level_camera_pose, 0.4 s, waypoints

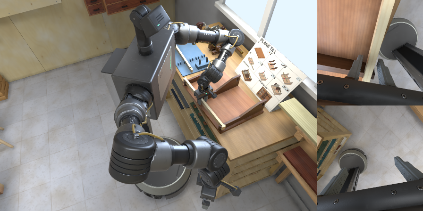R 107 876 254, 0 100 0, -30 0 -95, 110. L 184 1159 908, -1 100 1, -90 0 -43, 34. Base. Camera 1216, -7 79 61, 100 9 0
R527719314500600500470500405110 L546790477499600501410500457034 B500500500

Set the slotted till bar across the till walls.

L546785477499600500410499456034
